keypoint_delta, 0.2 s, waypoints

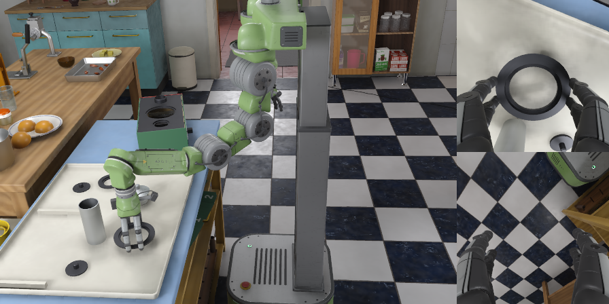R 148 1031 2222, 0 100 0, -76 0 -65, 126, tips 18 -74 147, 18 74 147, -18 74 147, -18 -74 147. L -341 937 1182, 1 100 0, 19 0 -98, 114, tips 19 66 148, 18 -65 147, -18 -64 147, -18 66 147. Base. Camera 1756, -3 49 87, 100 5 0

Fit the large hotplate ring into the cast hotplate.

R501500500499501501499501501i500500500m500500500r500500500 L496443502497499515505499487t500479503i500537502m500534502r500463502 B500500500
